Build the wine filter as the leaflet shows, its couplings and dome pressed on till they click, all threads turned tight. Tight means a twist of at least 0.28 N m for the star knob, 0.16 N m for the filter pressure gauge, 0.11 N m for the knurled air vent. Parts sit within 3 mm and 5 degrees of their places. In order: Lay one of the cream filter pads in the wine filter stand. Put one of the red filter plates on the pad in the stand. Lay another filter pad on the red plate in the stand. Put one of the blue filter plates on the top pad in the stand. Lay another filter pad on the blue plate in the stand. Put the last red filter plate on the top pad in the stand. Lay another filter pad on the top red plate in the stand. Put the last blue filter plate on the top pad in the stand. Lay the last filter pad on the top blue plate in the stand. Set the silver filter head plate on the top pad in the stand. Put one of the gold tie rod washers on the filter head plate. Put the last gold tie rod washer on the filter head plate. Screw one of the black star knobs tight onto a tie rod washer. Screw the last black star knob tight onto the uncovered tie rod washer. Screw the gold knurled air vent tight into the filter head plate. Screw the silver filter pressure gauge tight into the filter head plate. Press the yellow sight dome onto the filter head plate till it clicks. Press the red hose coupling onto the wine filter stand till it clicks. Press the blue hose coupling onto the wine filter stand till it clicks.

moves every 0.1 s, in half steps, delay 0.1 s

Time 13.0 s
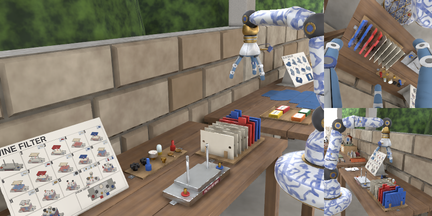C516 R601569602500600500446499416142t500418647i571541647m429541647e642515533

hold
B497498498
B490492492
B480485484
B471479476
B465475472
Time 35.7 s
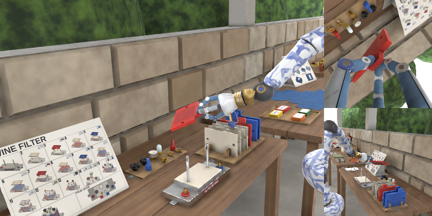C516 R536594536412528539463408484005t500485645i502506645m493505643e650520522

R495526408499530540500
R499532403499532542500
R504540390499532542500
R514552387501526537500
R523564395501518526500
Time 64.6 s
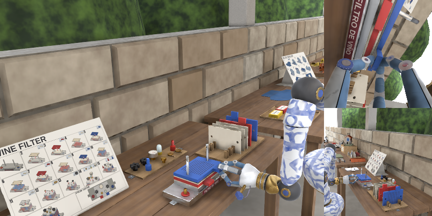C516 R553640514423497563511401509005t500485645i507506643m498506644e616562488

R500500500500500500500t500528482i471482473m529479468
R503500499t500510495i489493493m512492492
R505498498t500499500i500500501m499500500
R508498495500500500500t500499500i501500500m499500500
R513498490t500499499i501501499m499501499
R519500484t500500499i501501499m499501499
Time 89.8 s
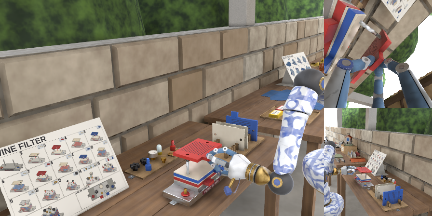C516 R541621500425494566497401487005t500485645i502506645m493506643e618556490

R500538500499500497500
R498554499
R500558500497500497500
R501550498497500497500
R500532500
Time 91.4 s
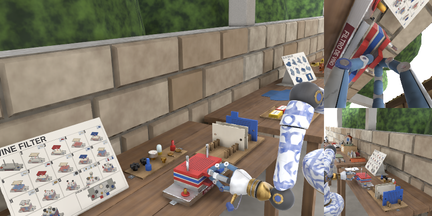C516 R544636497425497566494401490011t500481645i505508645m490507643e615566486

R537476478501498498500m498501500
R544456485500496494500t500498500i504501500m497501501
R540442513499488485500t500499501i510503501m495502502
R530436550500482477500t500500501i510502501m495502502
R517440577500476468500i508502501m495502502
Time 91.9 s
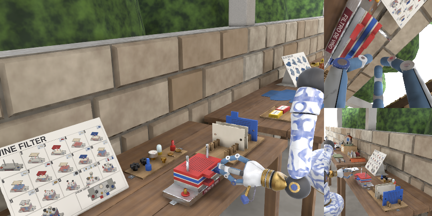C516 R552625499420505560485402488021t500479646i513510645m486509645e623549492

R508452589500470461500
R502460593501468458500t500500501i503500501
R501466592501468458500m498501501
R501470586501470460500
R502474582500472461500
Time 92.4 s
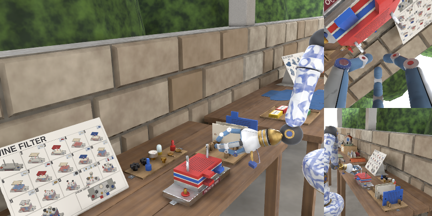C516 R552616521413534536456412479026t500479647i518510647m482510646e644524516

R501478580500474461500
R502480578499474463500
R505480577499476463500
R506480578501476464500
R508482580502474462500
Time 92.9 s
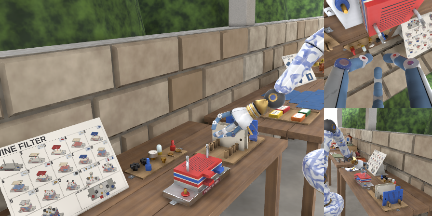C516 R553611540423561518437430467026t500479647i518510647m482511646e661516526

R510482585501474460500
R515482587501476460500
R518484586501474458500
R521484590502474456500
R525486591503474454500
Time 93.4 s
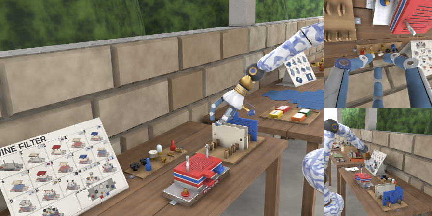C516 R558606565450587503426459447026t500479647i518510647m482511646e659517534

R532488590505472453500
R534492588505472453500
R537500587505474453500
R540508586505474453500
R544530581504478461500
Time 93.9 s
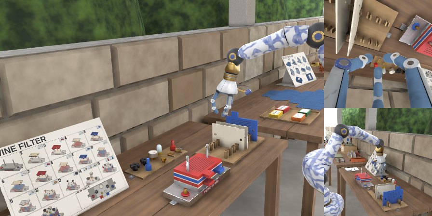C516 R568605586485599499430489429026t500479647i518510647m482511646e646525546

R540552569503482471500
R528566545501490481500
R513568522502496490500
R504546506
hold
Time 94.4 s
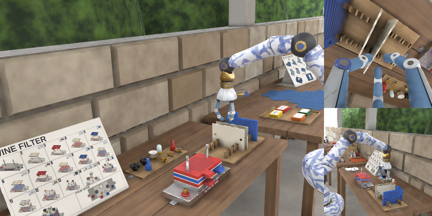C516 R574620596501600500435500424026t500479647i518510647m482511646e639532553

hold
hold
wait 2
R501510498
R501524496
R501534496500498500500
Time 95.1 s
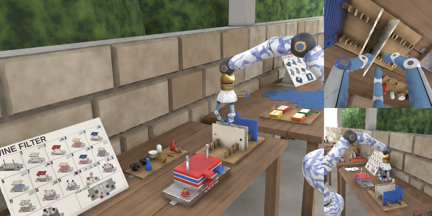C516 R574622596500600500435500424026t500479647i518510647m482511646e638533553

R501536498
R500530500
R500520500499500502500
hold
hold
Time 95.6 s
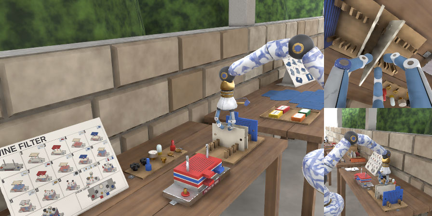C516 R575629596500600500436500423026t500479647i518510647m482511646e637534554

R500500500
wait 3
Rt500506500i496498500m504498500
hold
Rt500506500i495497500m504498500
Rt500506500i495497500m504497500
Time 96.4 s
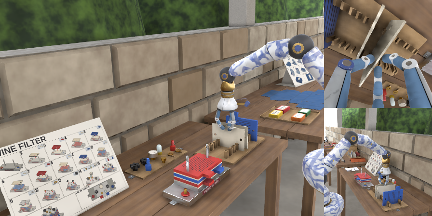C516 R575629596500600500436500423016t500485647i514508647m485509647e637534554

Rt500506500i495497500m504497500
Rt500506500i495497500m504497500
Ri495497500m505497500
Rt500500499i495497499m500500499
Ri494496499m500500499
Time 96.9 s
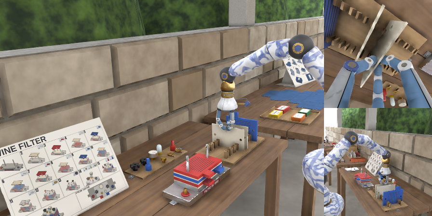C516 R575629596500600500436500423007t500488648i509506648m489507647e637534554

Rt500506498i495496498m504497498
Rt500513495i489493493m512493494
Rt500518491i483489487m519489489
R500490500t500519489i481487484m519488487
R500472500i482487486m517488488
